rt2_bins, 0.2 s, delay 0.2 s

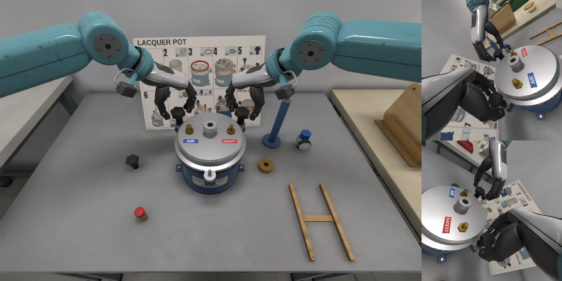R 557 -84 947, 0 -1 -100, 63 78 -1, 43, tips 15 18 125, 22 76 125, 4 76 126. L 557 85 946, 0 1 -100, -52 86 1, 44, tips 15 -17 124, 21 -76 125, 4 -76 125. Base. Head 0 50. Camera 177 0 1280, 64 0 -77, 0 -100 0

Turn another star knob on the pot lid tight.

0 128 128 128 127 128 200 140 128 128 128 128 128 128 128 128 128 128 128 128 129 128 200 140 128 128 128 128 128 128 128 128 128 128 128 128 128 128
